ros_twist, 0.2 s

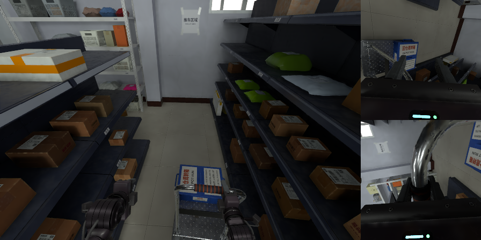R 511 -197 796, 98 0 -19, -19 2 -98, 32. L 451 191 874, 71 0 -70, 70 0 71, 60. Base. Head 0 34. Camera 137 0 1425, 82 0 -57, 0 -100 0

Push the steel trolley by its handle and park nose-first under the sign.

right_twist: {linear: {x: -0.002, y: 0.001, z: 0.002}, angular: {x: 0.00, y: 0.00, z: 0.00}}
right_gripper: {position: 0.000}
left_twist: {linear: {x: -0.002, y: 0.001, z: 0.001}, angular: {x: 0.00, y: 0.00, z: 0.00}}
left_gripper: {position: 0.060}
cmd_vel: {linear: {x: 0.081, y: -0.011}, angular: {z: 0.00}}
head: {pan: 0.00, tilt: 0.00}
